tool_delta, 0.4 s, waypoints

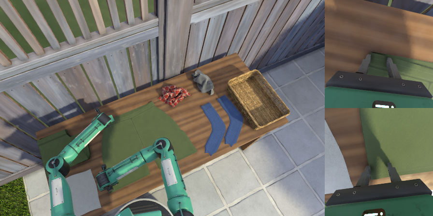R -311 1508 177, 0 100 -1, 90 0 43, 46. L -385 1508 605, -15 94 30, 90 1 44, 44. Base. Camera 2326, 1 90 43, 100 -1 0

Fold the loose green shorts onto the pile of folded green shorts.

R500501505501500501497 L500500504500500500501 B500501500
